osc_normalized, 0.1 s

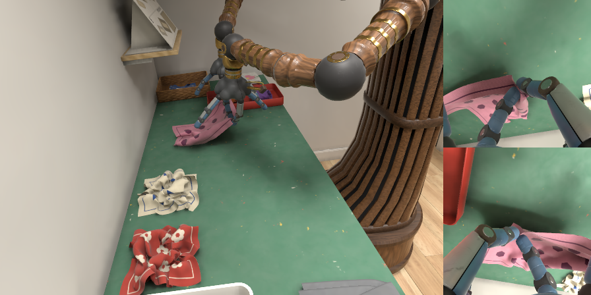R 651 -99 130, 8 10 -99, 36 93 12, 0, tips 0 -9 178, 140 0 161, 0 11 178, -140 0 161. L 644 133 132, 9 -9 -99, -38 92 -12, 0, tips 0 12 180, 146 0 157, 0 -5 172, -146 0 157. Base. Camera 705 1158 644, -1 -85 -52, -99 7 -10

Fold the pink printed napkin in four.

[-0.070, 0.004, 0.054, 0.014, 0.007, -0.024, 1.00, 0.000, 0.000, 0.000, 0.000, 0.000, 0.000, 0.000, 0.000, 0.000, 0.000, 0.000, 0.000, -0.065, 0.010, 0.058, -0.011, 0.002, 0.016, 1.00, 0.000, 0.000, 0.000, 0.000, 0.000, 0.000, 0.000, 0.000, 0.000, 0.000, 0.000, 0.000, 0.000, 0.000, 0.000]
